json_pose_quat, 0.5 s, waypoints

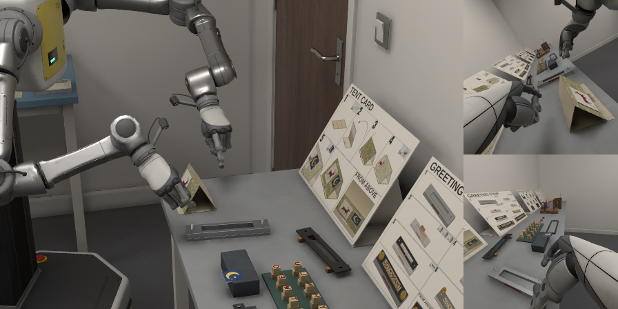R 585 -469 97, 58 20 -79, 32 -95 0, 23, tips 15 23 122, 17 77 123, 7 47 80, -11 43 71. L 613 -189 81, 6 -19 -98, -53 83 -20, 0, tips 27 -85 102, 31 -118 131, 5 -44 71, -11 -41 63. Base. Camera 832 -2085 969, -8 91 -42, 100 9 -1
{"right": {"position": [0.585, -0.469, 0.097], "rotation": [0.054, -0.933, -0.153, -0.321], "gripper": 0.023, "thumb": [0.015, 0.023, 0.122], "index": [0.017, 0.077, 0.123], "middle": [0.007, 0.047, 0.080], "ring": [-0.011, 0.043, 0.071]}, "left": {"position": [0.613, -0.189, 0.081], "rotation": [0.003, -0.277, 0.955, -0.102], "gripper": 0.000, "thumb": [0.027, -0.085, 0.102], "index": [0.031, -0.118, 0.131], "middle": [0.005, -0.044, 0.071], "ring": [-0.011, -0.041, 0.063]}, "base": [0.000, 0.000, 0.000]}

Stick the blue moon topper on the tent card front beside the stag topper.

{"right": {"position": [0.645, -0.581, 0.111], "rotation": [0.027, -0.973, -0.155, -0.167], "index": [0.017, 0.078, 0.123], "ring": [-0.011, 0.044, 0.071]}, "left": {"position": [0.614, -0.201, 0.087], "rotation": [0.003, -0.282, 0.954, -0.102], "index": [0.031, -0.118, 0.132], "middle": [0.006, -0.043, 0.070]}}
